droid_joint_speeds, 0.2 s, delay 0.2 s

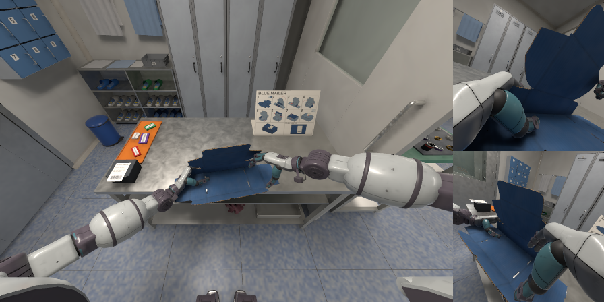R joints 68 69 -88 120 63 -19 25, 528 -163 927, -2 37 -93, 79 57 21, 100, tips 21 -2 153, 30 118 155, 6 118 154. L joints 25 49 -56 95 50 19 48, 595 115 820, 28 -87 -41, -90 -10 -41, 36, tips 30 -34 152, 30 -91 155, 5 -90 155. Torso joints 553. Base. Head 0 48. Camera 127 0 1532, 67 0 -74, 0 -100 0

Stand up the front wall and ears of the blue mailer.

[-0.01, -0.08, 0.04, -0.56, 1.16, -0.13, -0.60, 0.16, 0.000, 0.000, 0.000, 0.000, 0.000, 0.000, 0.000, 0.000, 0.000, 0.01, 0.00, -0.01, -0.01, 0.00, 0.00, 0.01, 0.62, 0.000, 0.000, 0.000, 0.000, 0.000, 0.000, 0.000, 0.000, 0.000, 0.000, 0.000, 0.000, 0.00, 0.00, 0.00]
